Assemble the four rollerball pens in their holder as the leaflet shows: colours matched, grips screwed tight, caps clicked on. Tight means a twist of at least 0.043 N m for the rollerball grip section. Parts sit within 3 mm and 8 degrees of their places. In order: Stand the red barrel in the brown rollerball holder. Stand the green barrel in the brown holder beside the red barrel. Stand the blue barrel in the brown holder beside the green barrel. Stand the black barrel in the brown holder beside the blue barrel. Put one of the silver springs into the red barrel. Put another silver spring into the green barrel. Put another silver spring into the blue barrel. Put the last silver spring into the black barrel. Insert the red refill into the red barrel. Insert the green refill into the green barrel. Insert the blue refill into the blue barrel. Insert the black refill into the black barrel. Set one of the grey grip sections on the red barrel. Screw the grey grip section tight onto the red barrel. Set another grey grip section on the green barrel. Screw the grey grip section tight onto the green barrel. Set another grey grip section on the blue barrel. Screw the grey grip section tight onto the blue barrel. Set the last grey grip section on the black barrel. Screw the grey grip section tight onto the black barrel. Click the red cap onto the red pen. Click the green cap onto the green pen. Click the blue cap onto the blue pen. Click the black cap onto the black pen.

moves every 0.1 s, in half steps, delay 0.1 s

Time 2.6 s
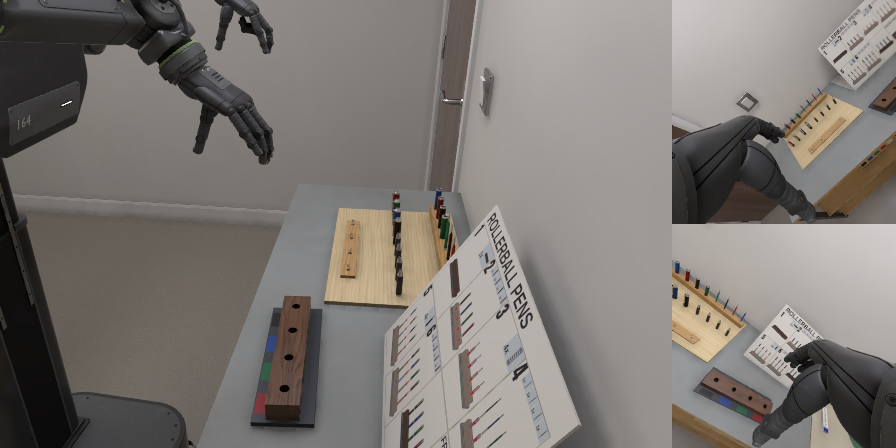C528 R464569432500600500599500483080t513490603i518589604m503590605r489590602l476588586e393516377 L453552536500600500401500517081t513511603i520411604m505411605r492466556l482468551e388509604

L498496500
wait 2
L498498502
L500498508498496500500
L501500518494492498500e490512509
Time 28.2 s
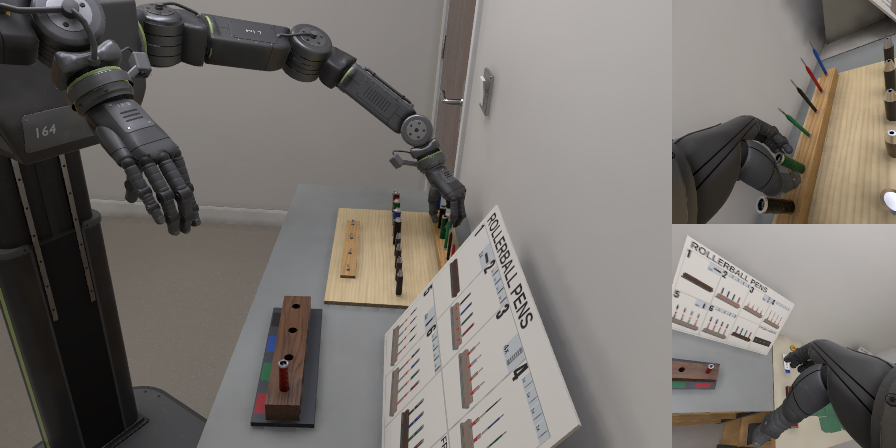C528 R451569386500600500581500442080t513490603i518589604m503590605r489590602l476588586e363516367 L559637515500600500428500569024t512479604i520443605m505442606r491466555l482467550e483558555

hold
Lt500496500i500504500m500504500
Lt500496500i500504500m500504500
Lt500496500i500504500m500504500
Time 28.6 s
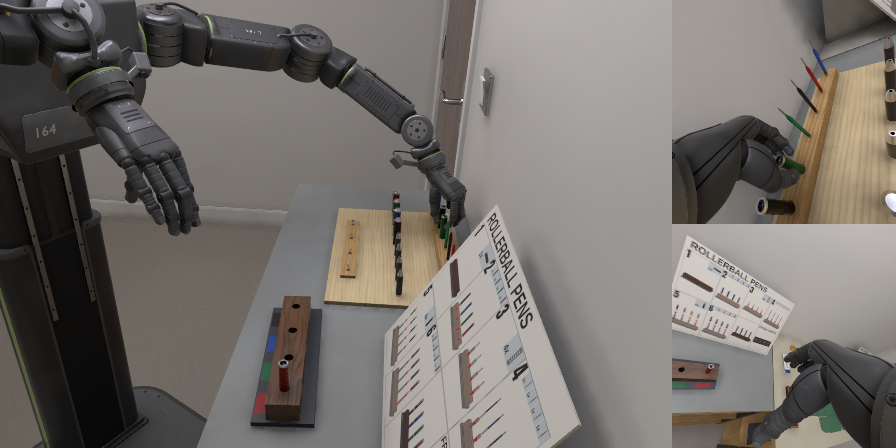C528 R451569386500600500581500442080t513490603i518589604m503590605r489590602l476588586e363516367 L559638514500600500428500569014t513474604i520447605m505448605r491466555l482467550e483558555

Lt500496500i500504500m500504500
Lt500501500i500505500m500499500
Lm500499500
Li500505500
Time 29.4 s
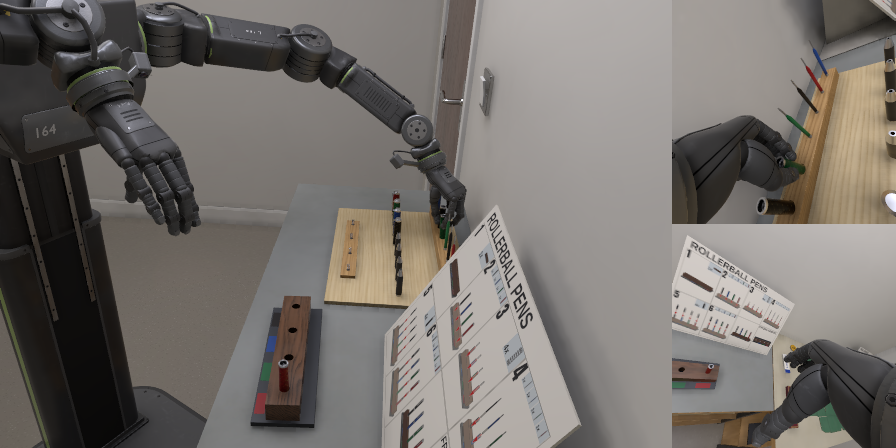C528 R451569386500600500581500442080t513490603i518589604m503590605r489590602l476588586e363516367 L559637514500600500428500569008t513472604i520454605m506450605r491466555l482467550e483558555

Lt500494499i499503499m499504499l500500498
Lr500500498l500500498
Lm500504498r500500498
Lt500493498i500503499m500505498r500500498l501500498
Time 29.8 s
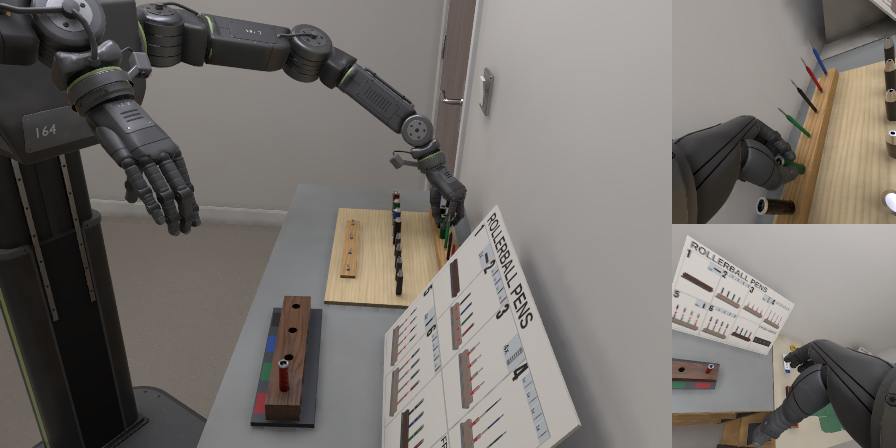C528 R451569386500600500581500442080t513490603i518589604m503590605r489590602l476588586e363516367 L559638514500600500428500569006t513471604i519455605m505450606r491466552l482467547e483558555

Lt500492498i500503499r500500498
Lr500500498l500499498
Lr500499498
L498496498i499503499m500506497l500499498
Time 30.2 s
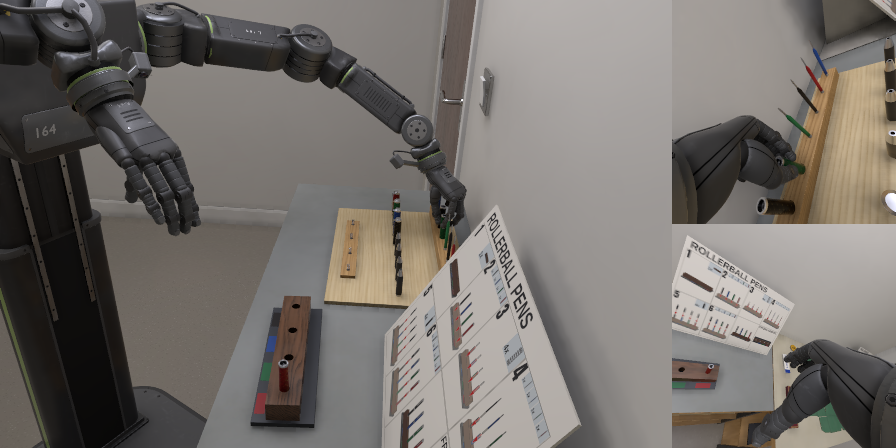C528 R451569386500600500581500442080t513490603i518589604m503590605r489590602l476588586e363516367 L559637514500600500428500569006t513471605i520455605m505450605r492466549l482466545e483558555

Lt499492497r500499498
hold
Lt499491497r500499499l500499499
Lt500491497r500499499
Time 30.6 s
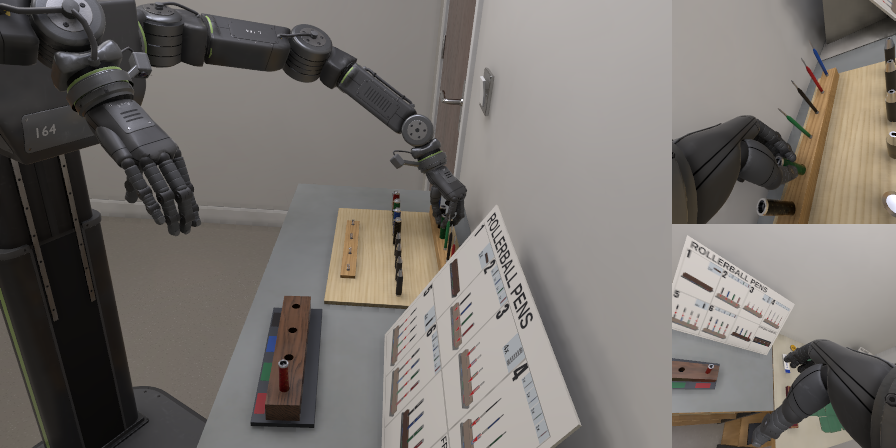C528 R451569386500600500581500442080t513490603i518589604m503590605r489590602l476588586e363516367 L559637514500600500428500569005t512471604i519456605m505450605r492465548l482465543e483558555

hold
L496490500t501490497m499507497r500499499
L496478500
L496460498
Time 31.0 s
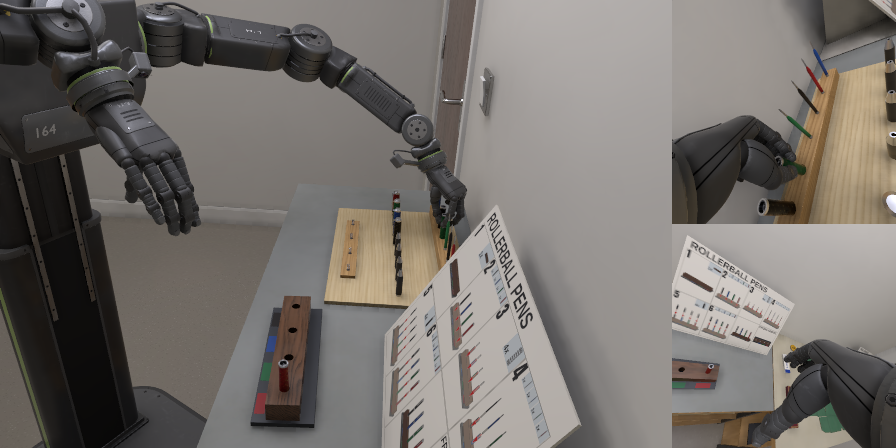C528 R451569386500600500581500442080t513490603i518589604m503590605r489590602l476588586e363516367 L559636514500600500428500569005t512471604i519456605m505450605r492464547l482465543e483557556

L494444496t500490497
L481438485
L462438466
L441444443e489454527
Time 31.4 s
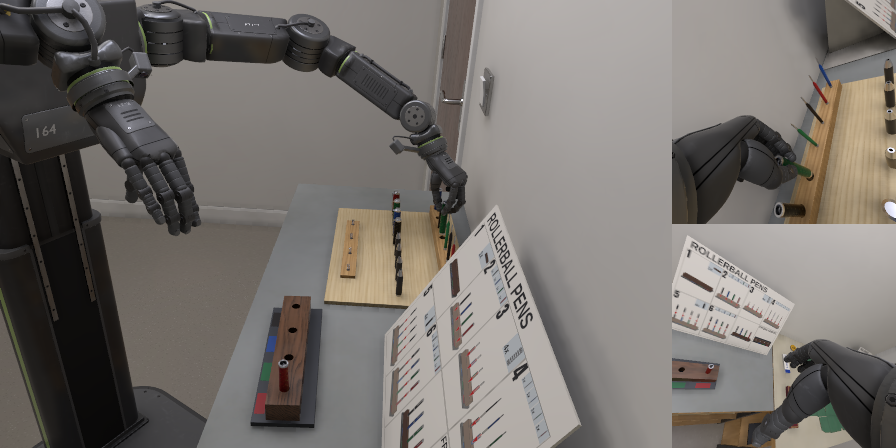C528 R451569386500600500581500442080t513490603i518589604m503590605r489590602l476588586e363516367 L557627512500600500428500569005t512470604i519456605m505450605r492464547l482465543e481552560

L424450426e491456522
L411458414500498502500e491468516
L407462411e495484514
L405470409
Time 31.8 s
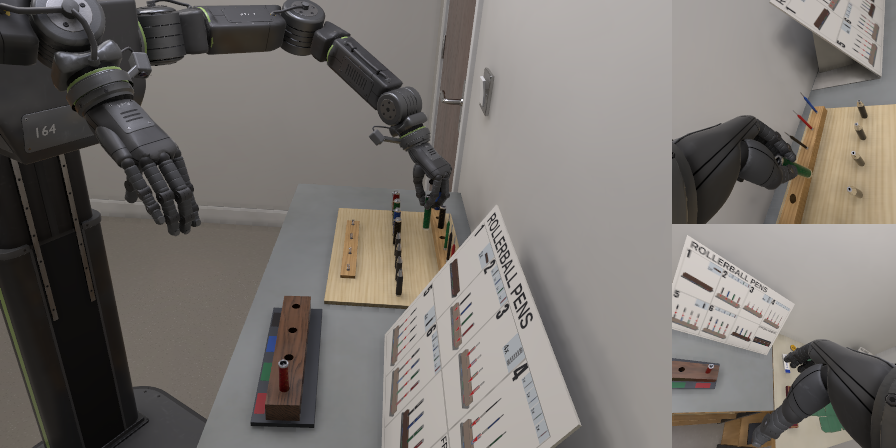C528 R451569386500600500581500442080t513490603i518589604m503590605r489590602l476588586e363516367 L543619498500600500427500569005t512470604i519456605m505450605r492464547l482465543e479545564

L405480409
L405492407500498500500
L405498407
L405502405
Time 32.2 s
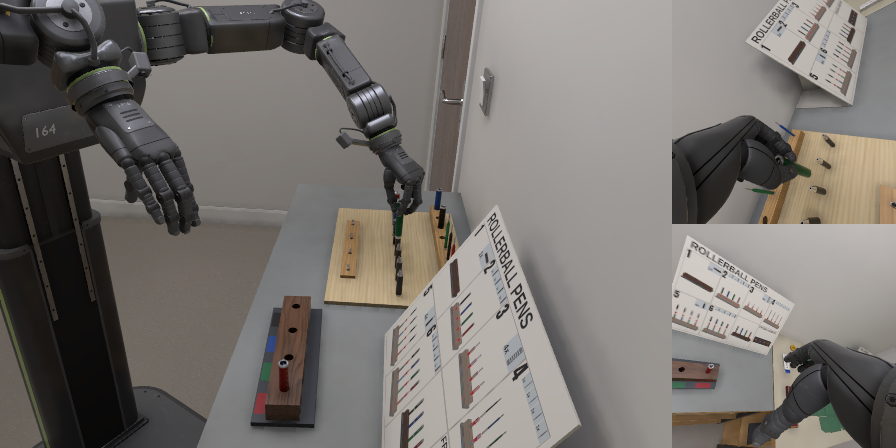C528 R451569386500600500581500442080t513490603i518589604m503590605r489590602l476588586e363516367 L527617482500600501427500568005t512470604i519456605m505450605r492464547l482465543e480545562

L407504405e529502444
L409506403e534500428
L415506398498498500500
L422506394t499491497
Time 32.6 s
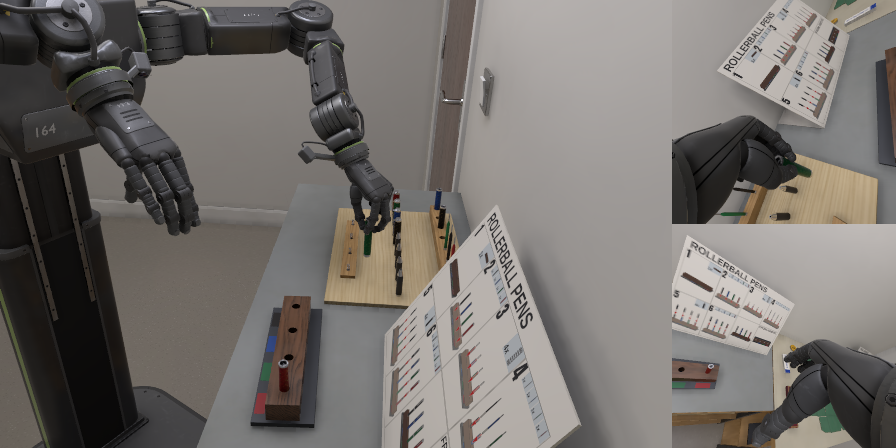C528 R451569386500600500581500442080t513490603i518589604m503590605r489590602l476588586e363516367 L511618465500600500426500568005t512470604i519456605m505450605r492464547l482465543e486546551

L428506390
L432506387e526512384
L434506385e520510379
Re502500500 L436506385e511512373
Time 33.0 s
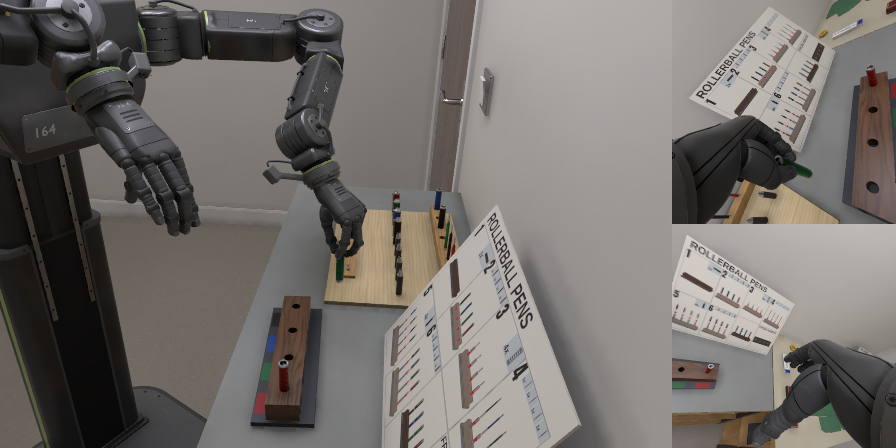C528 R451569386500600500581500442080t513490603i518589604m503590605r489590602l476588586e363516367 L499619445500600500426500567005t512470604i519456605m505450605r492464547l482465543e491548531

L438506385500498500500e502516376
L438504389e492518376
L440508395e484520383
L449510411e481518401
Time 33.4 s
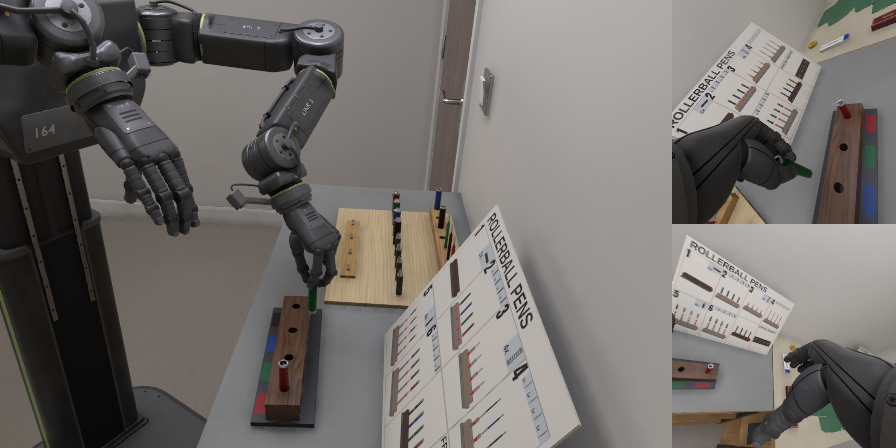C528 R451569386500600500581500442080t513490603i518589604m503590605r489590602l476588586e363516367 L488621425500600501425499566005t512470604i519456605m505450605r492464547l482465543e490551510

L460518430
L474524453498500500500
L485524475
L494518492
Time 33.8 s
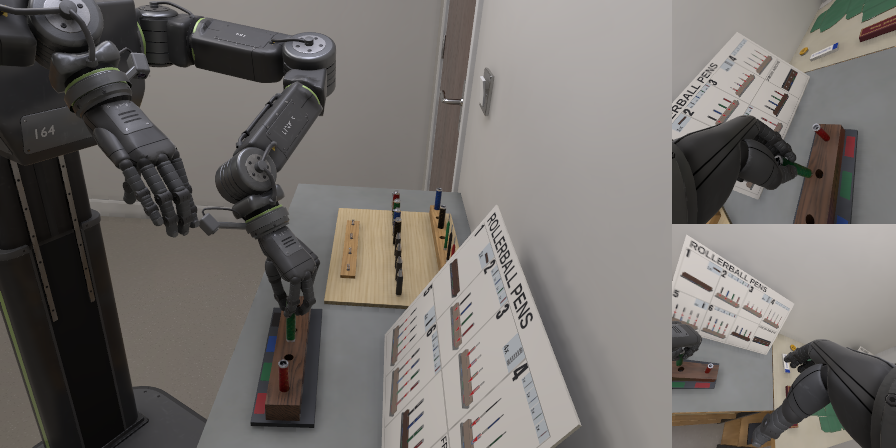C528 R451569386500600500581500442080t513490603i518589604m503590605r489590602l476588586e363516367 L483624414500600501425499566005t512470604i519456605m505450605r492464547l482465543e487554499

L498510500
Lt499491497i500501499m500508496
hold
L500500502
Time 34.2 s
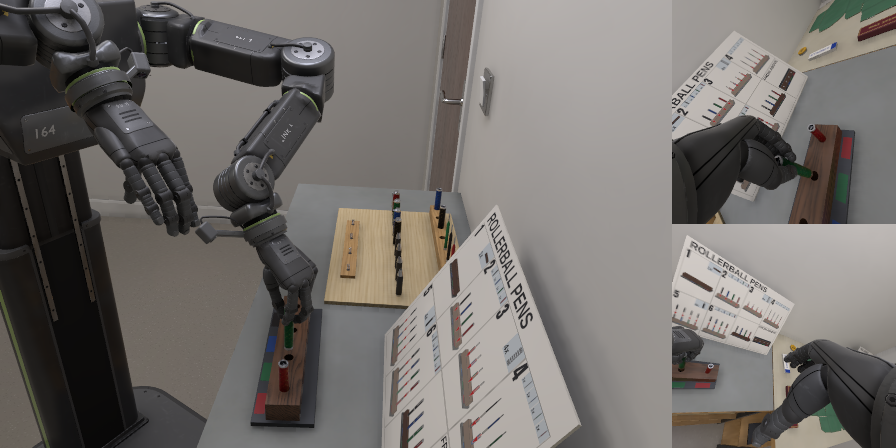C528 R451569386500600500581500442080t513490603i518589604m503590605r489590602l476588586e363516367 L482626414500600500425500566005t512470604i520456604m505450605r492464547l482465543e486555498

hold
hold
L498498504500498500500t498494498i500500501m500507497
Lr500500501
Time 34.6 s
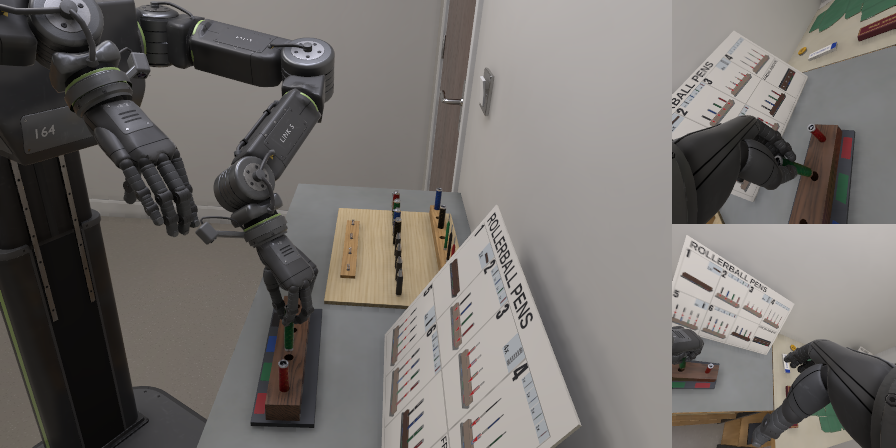C528 R451569386500600500581500442080t513490603i518589604m503590605r489590602l476588586e363516367 L483626414500600500425500566005t512470604i520455604m505450605r492464547l482465543e486556498

L498498502
Lt500495499i499502499m500505498l500501501
L498504500502500498500t501496499i500501499r500501502l501501502
L496514498508500496500
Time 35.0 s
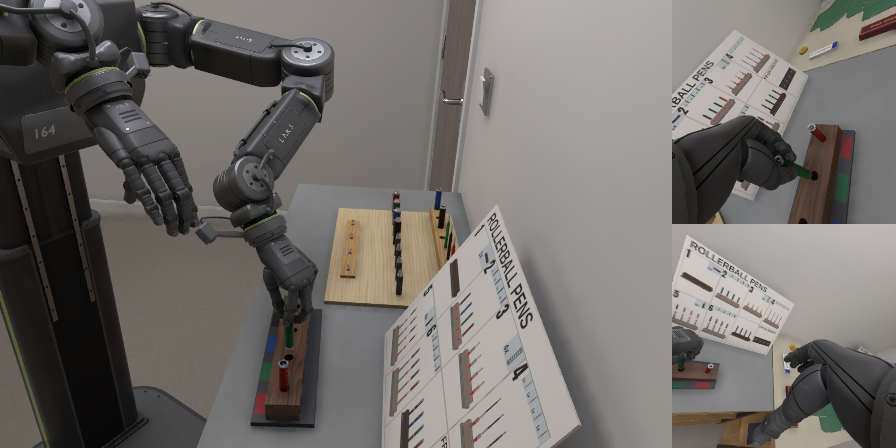C528 R451569386500600500581500442080t513490603i518589604m503590605r489590602l476588586e363516367 L483626414500600500425500566006t511472604i519456605m505450605r492464548l482465544e486556498

L496522498510500495500t501494498
L496524498t500493498m500506498
L496530500504500498500t500492498i499501500
L498536502t500493498r500500499
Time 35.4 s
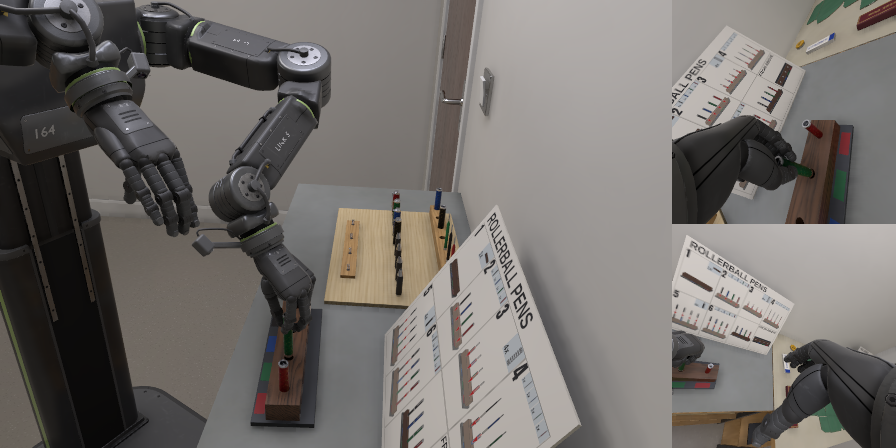C528 R451569386500600500581500442080t513490603i518589604m503590605r489590602l476588586e363516367 L482631413502600505425498566005t512471604i520456605m505450605r492465549l482466545e485558495

L498538504m500506497l500500499e491522488
L500534504e494516492
L498524502
hold
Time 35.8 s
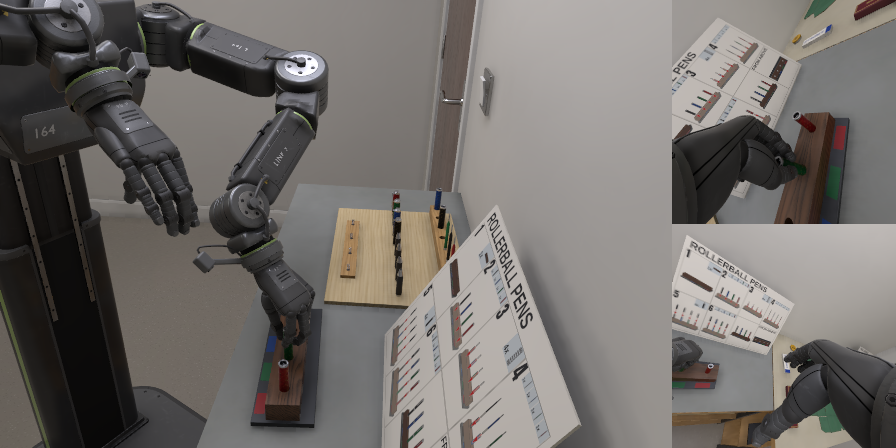C528 R451569386500600500581500442080t513490603i518589604m503590605r489590602l476588586e363516367 L482637414502600506425498566005t512471604i519456605m505450605r492465549l482466544e484561494

Li500502499
Lt500492498r499499499
hold
Lm500507497
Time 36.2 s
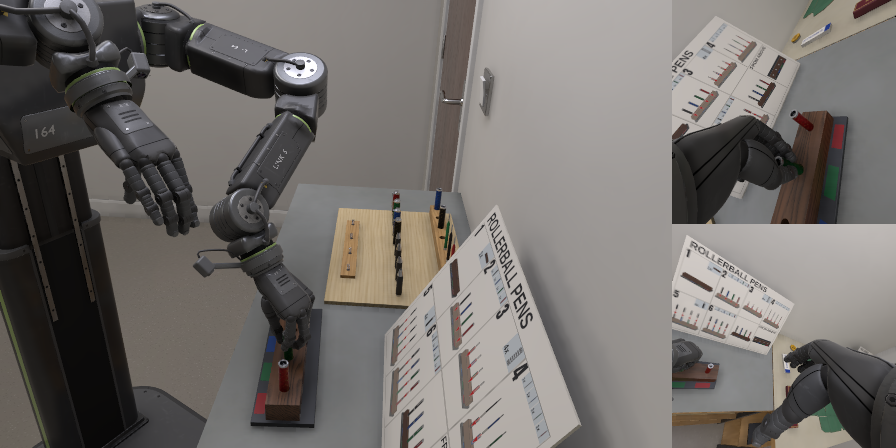C528 R451569386500600500581500442080t513490603i518589604m503590605r489590602l476588586e363516367 L482637414502600505425498566005t512471605i520456604m505450605r491464548l482466544e484561493

hold
hold
L500500504l500499499
Lt501491497
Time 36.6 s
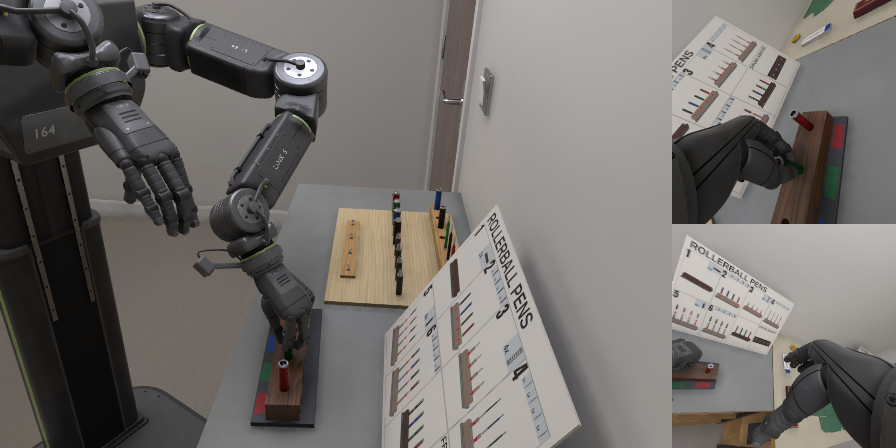C528 R451569386500600500581500442080t513490603i518589604m503590605r489590602l476588586e363516367 L482637414502600505425498566005t512471605i520457604m506450605r491464548l482465544e484561493

L500500504
L500498504
hold
hold
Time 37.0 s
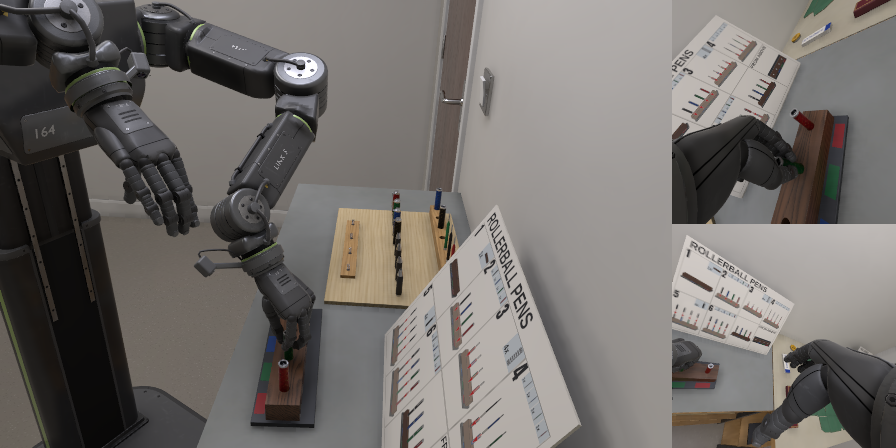C528 R451569386500600500581500442080t513490603i518589604m503590605r489590602l476588586e363516367 L482638414502600505425498566005t512471604i520456604m506450605r491464548l482465543e484561494

Lt500493498m499505498
L500496502t500498499i500501500m500502499
L500494502t500501500i500499500m500499500
L498492502t500501500i500498500
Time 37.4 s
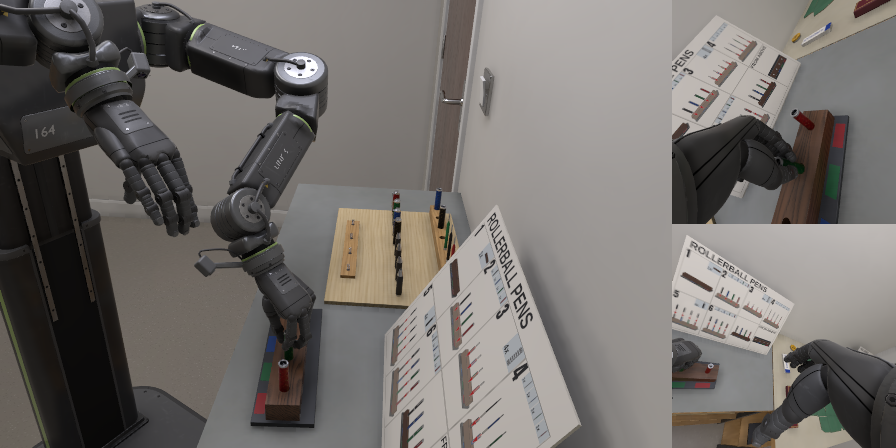C528 R451569386500600500581500442080t513490603i518589604m503590605r489590602l476588586e363516367 L482637414502600505425498566007t512472604i520456605m506449605r491464548l482465543e484561494

L498482502t500502500i500497500m500498500
L498470502t500502500i500497500m500498500
L502452506t500506500i501492500m500494500r500501501l500501501
L507442516500498500500i500490501m500494500r500502503l500500502
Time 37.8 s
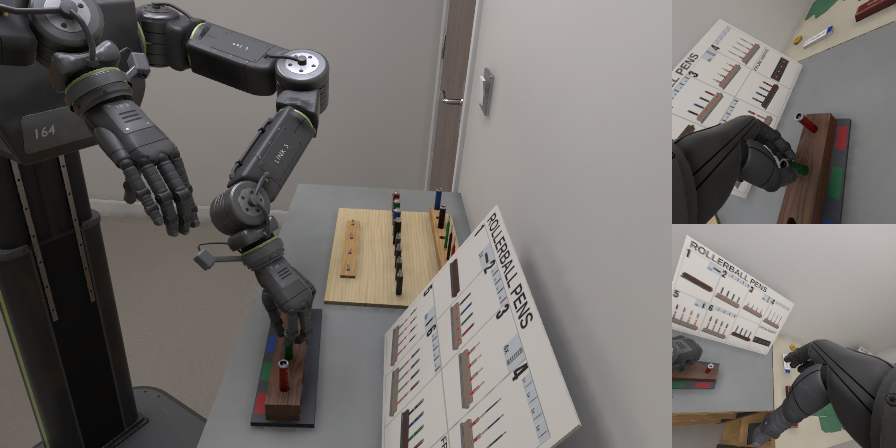C528 R451569386500600500581500442080t513490603i518589604m503590605r489590602l476588586e363516367 L482633414502600505425498566013t512475604i520452604m506446605r491464548l482465543e485559495

L520450537500494500500i500491501m500496500l500501503e518466537
L531466560498492500500m499499500r500501505l501502503e521472555
L547484586498488500500i500497500l501502504e524478579
L557492601500486500500r500500503
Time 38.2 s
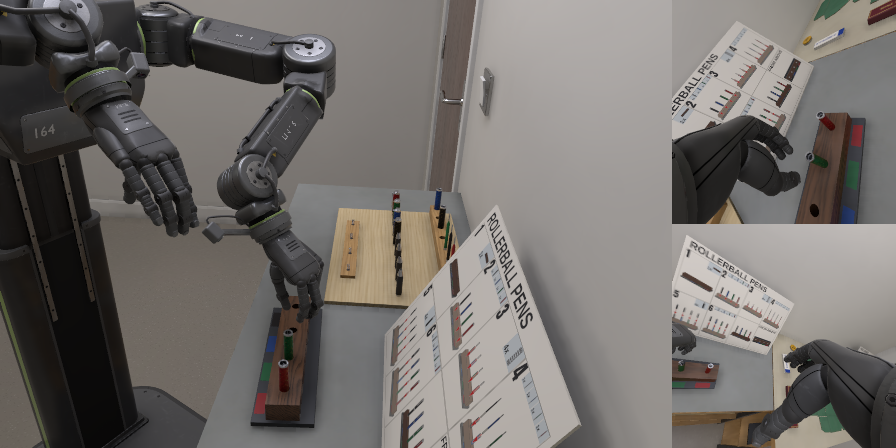C528 R451569386500600500581500442080t513490603i518589604m503590605r489590602l476588586e363516367 L487626423502600504422499562023t512478604i520443605m505442605r491466553l482467547e488553504

L562496609500486502500l500500502
L562496611500486502500r500500502l500500502
L562498613500486500500e503490604
L562496613500486500500e497488604
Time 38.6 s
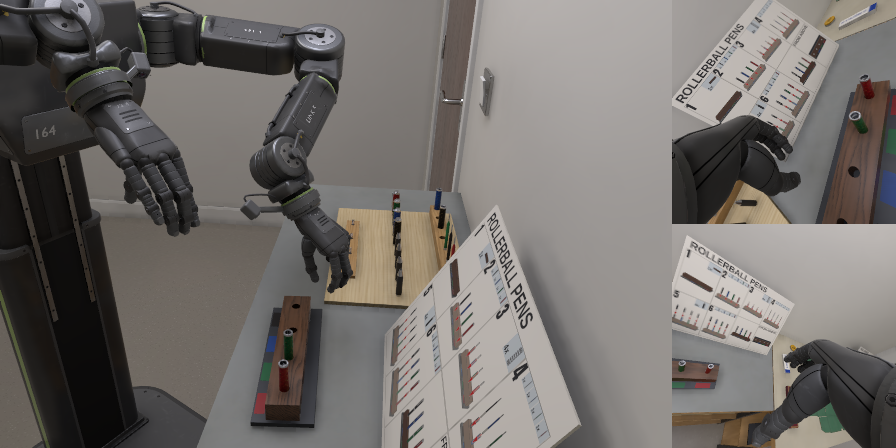C528 R451569386500600500581500442080t513490603i518589604m503590605r489590602l476588586e363516367 L499625442501600504417499555024t512479604i520442605m505443605r491466555l482467550e491552523

L562496613500484500500e491488601
L562498611498484500500e487488595
L562496611500484500500
L562496611500486500500
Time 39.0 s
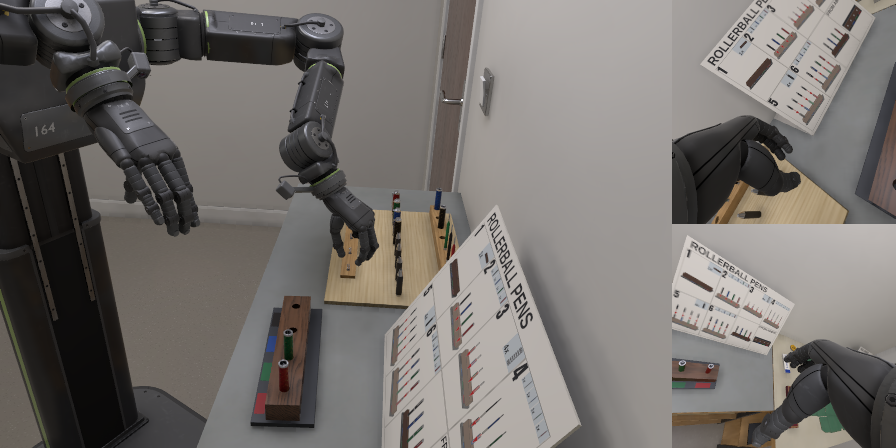C528 R451569386500600500581500442080t513490603i518589604m503590605r489590602l476588586e363516367 L510625461501600503412499547024t512479604i520442605m505443605r491466555l482467550e489550541

L562496611500486500500
L562496611500486500500
L562496611500486500500
L562496611500484500500
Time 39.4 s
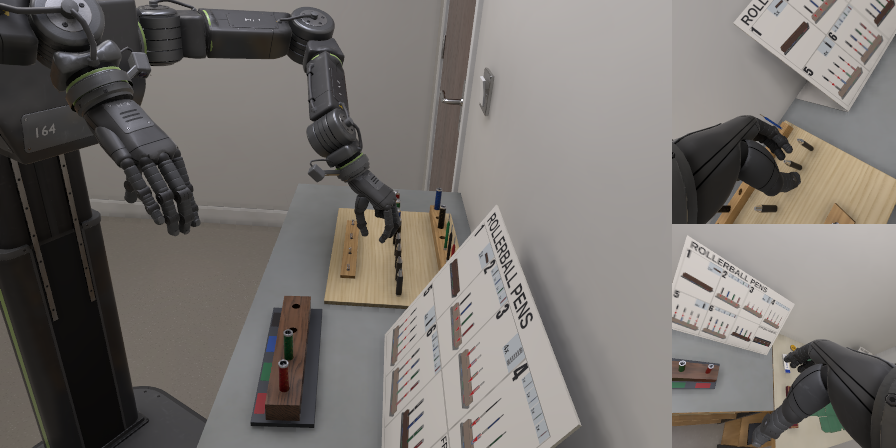C528 R451569386500600500581500442080t513490603i518589604m503590605r489590602l476588586e363516367 L522624481500600503408499540024t512479604i520442605m505443605r491466555l482467550e483549557

L562496611498484500500e467492560
L562496611498484498500
L562494609498486498500
L562496609500486500500
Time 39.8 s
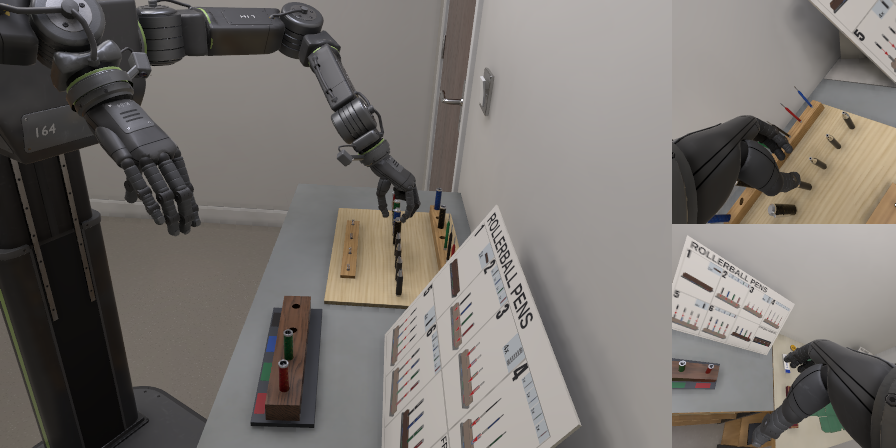C528 R451569386500600500581500442080t513490603i518589604m503590605r489590602l476588586e363516367 L533624500500600501405500531024t512479604i520442605m505443605r491466555l482467550e477548567

L562496609500486500500
L562496611500484500500
L562494611500484498500
L562494611500486498500
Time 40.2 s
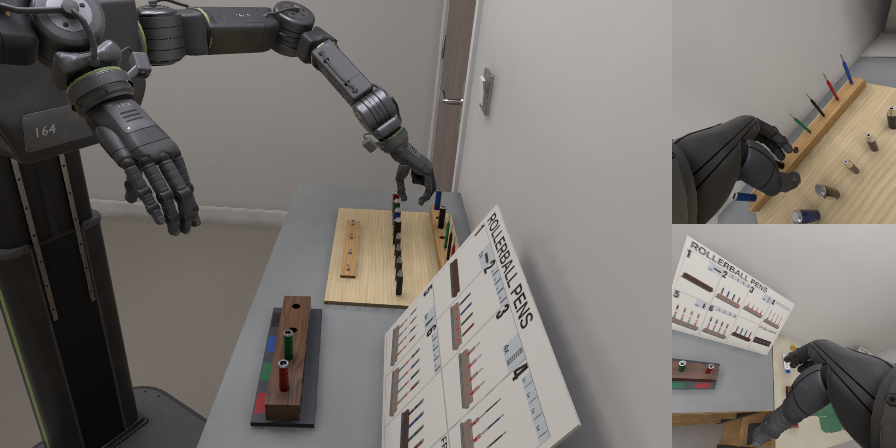C528 R451569386500600500581500442080t513490603i518589604m503590605r489590602l476588586e363516367 L545624520499600501403499522024t512479604i520442605m505443605r491466555l482467550e472548573

L560494609500486498500
L560496609500486498500
L555494601500486498500
L551496591500486498500
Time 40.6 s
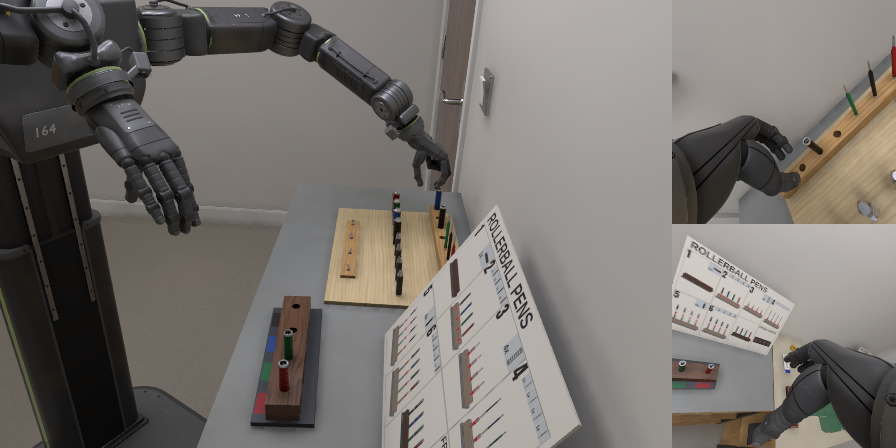C528 R451569386500600500581500442080t513490603i518589604m503590605r489590602l476588586e363516367 L556623539500600500401500514024t512479604i520442605m505443605r491466555l482467550e471549574

L540508574500488500500e519500481
L529518555500492500500
L518522531500494498500
L507520514
